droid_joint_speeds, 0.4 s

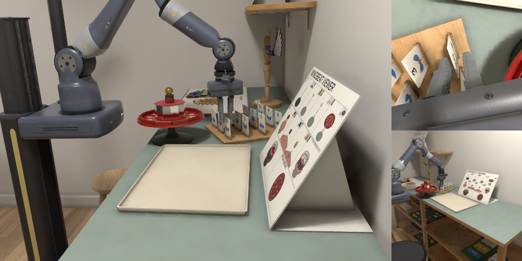R joints 3 52 75 0 53 -114, 577 -27 90, 0 0 -100, -93 -36 0, 20. Torso joints 585. Base. Camera 627 -1249 398, -12 95 -28, 99 11 -5

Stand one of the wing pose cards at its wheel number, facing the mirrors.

[0.00, 0.06, 0.00, 0.00, -0.06, 0.00, 0.82, 0.000, 0.000, 0.000, 0.000]
